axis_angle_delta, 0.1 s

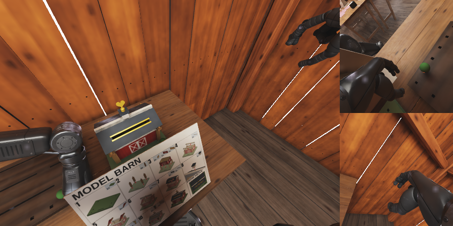R 406 -370 1291, 50 9 -86, 85 15 50, 51, tips 15 14 124, 24 80 125, 6 80 125, -10 40 66, -22 39 60. L 227 299 911, 19 15 -97, 97 10 20, 44, tips 15 -17 124, 24 -76 125, 6 -76 125, -10 -40 66, -22 -39 60. Base. Head -4 46. Camera 76 -6 1431, 68 -5 -73, -7 -100 0

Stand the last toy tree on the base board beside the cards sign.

right position: 0.0 0.0 0.0; gripper: 5.1; thumb: 0.0 0.0 0.0; index: 0.0 0.0 0.0; middle: 0.0 0.0 0.0; ring: 0.0 0.0 0.0; little: 0.0 0.1 -0.1
left position: -0.4 3.2 0.1; rotation: 0.25 0.25 -0.93 15.0; gripper: 4.3; thumb: 0.0 0.1 0.1; index: 0.0 0.0 0.0; middle: 0.0 0.1 0.0; ring: 0.0 0.0 0.0; little: 0.0 0.0 0.0
base: 0.0 0.0 0.0
